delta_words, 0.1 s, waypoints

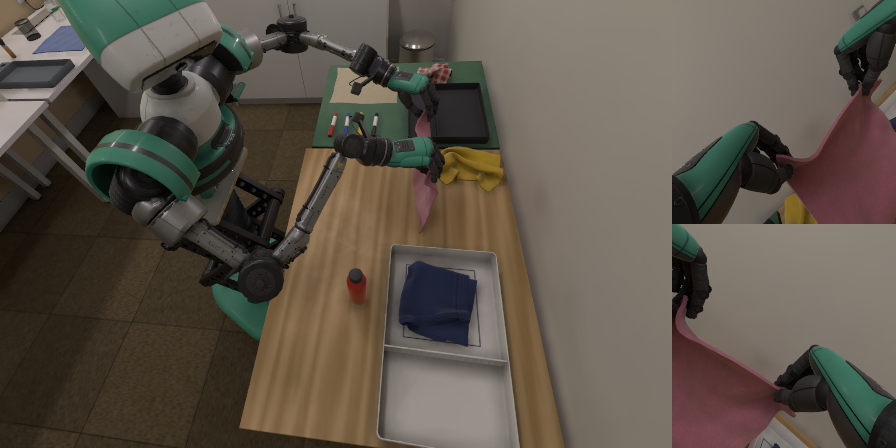R 162 597 552, 49 87 3, 87 -49 5, 0, tips 14 39 126, 22 51 126, 3 51 126, -13 47 122, -27 49 110. L 181 599 745, 45 86 -25, -75 52 41, 0, tips 15 -42 123, 22 -56 125, 4 -55 124, -13 -51 122, -27 -53 109. Base. Camera 876, -8 82 57, 99 10 0

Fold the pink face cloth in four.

R left 8 up 7 away 2 tipright 3t502519493i498490496m501495497l500500500 L left 8 up 7 away 4 tipaway 0 open 1t502492497i499507498m500503499l500500500 B500500500
